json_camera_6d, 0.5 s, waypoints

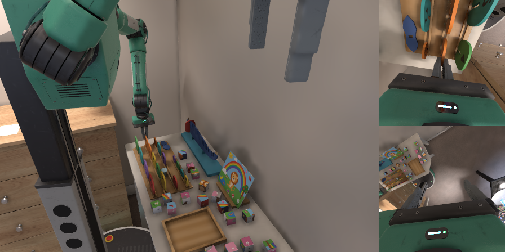R 97 -85 309, 2 86 52, 11 51 -85, 110. L -240 53 1471, 1 85 52, -93 20 -31, 6. Base. Camera 889, -2 -86 -52
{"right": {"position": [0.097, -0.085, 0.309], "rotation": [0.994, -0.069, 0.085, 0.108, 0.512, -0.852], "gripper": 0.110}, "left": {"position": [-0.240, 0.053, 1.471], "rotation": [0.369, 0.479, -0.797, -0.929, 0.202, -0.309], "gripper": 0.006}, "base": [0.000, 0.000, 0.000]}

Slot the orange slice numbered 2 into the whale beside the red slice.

{"right": {"position": [0.097, -0.085, 0.310], "rotation": [0.994, -0.068, 0.085, 0.108, 0.513, -0.852], "gripper": 0.110}, "left": {"position": [-0.241, 0.041, 1.463], "rotation": [0.381, 0.476, -0.793, -0.925, 0.207, -0.320], "gripper": 0.000}, "base": [0.000, 0.000, -0.001]}
